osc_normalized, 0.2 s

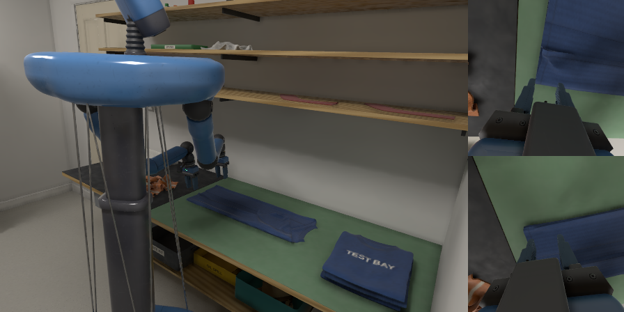R 631 -248 98, 4 -13 -99, -53 -85 9, 45. L 471 -102 83, 4 -13 -99, -53 -84 9, 44. Base. Camera -1070 -466 758, 95 8 -30, 10 -99 4

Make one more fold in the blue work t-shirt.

[0.049, 0.101, -0.095, 0.000, 0.000, 0.000, 0.05, -0.007, 0.014, -0.071, 0.000, 0.000, 0.000, 0.07, 0.000, 0.000, 0.000]
